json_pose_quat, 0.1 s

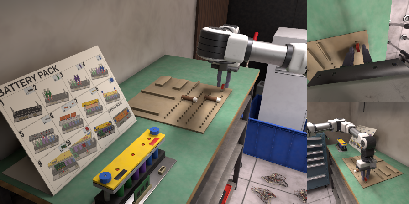R 600 -291 41, 1 -1 -100, -100 7 -1, 24. Base. Camera 445 924 557, 33 -83 -45, -93 -37 0
{"arm": {"position": [0.600, -0.291, 0.041], "rotation": [0.001, -0.683, 0.730, -0.006], "gripper": 0.024}, "base": [0.000, 0.000, 0.000]}

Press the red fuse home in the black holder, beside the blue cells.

{"arm": {"position": [0.600, -0.291, 0.038], "rotation": [0.001, -0.685, 0.728, -0.006]}}
